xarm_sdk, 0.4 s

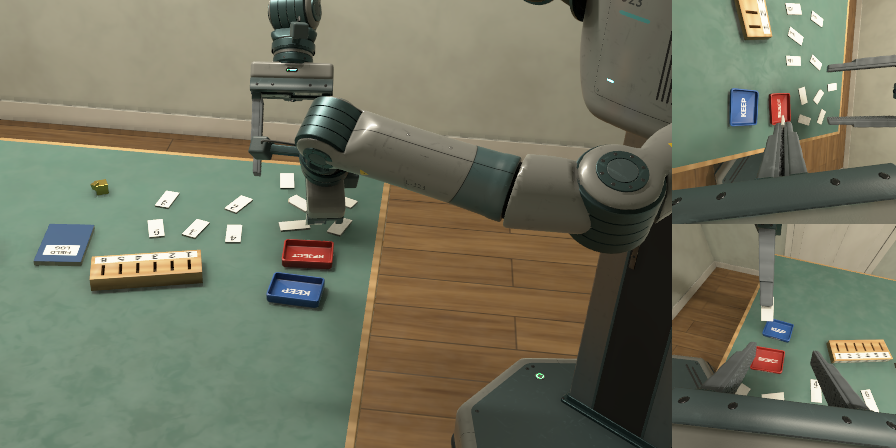R 499 -385 943, 50 49 -72, 69 -72 -1, 88. L 550 -271 939, -36 -44 -82, -53 -63 57, 3. Camera 1380 563 1706, -60 -57 -56, -70 71 3
right.set_servo_cartesian([498.7, -385.2, 943.3, -179.4, -44.1, 43.4])
right.set_gripper_position(583)
left.set_servo_cartesian([550.3, -270.9, 938.8, 145.0, -0.4, -39.8])
left.set_gripper_position(18)

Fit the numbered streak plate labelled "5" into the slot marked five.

right.set_servo_cartesian([541.0, -403.6, 942.4, -178.8, -43.5, 26.6])
left.set_servo_cartesian([612.7, -215.8, 935.6, 159.8, -0.1, -42.2])
left.set_gripper_position(0)
